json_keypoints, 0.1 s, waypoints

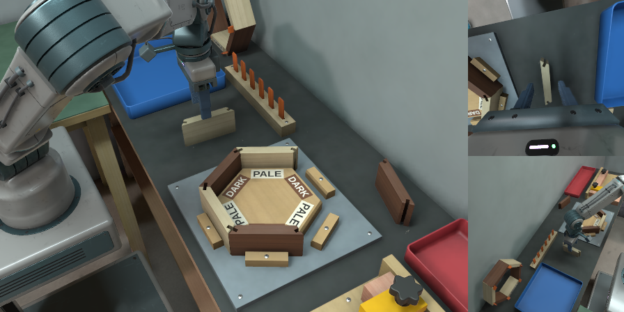R 424 -15 80, 0 0 -100, 15 99 0, 50. Camera 118 -742 654, 34 65 -68, 86 -51 -7
{"arm": {"points": [424.7, -15.1, 199.7, 419.0, -49.2, 79.6, 429.7, 19.9, 79.8]}}

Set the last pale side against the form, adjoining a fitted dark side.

{"arm": {"points": [431.4, -15.4, 189.6, 426.4, -49.5, 69.4, 437.5, 19.5, 69.7]}}
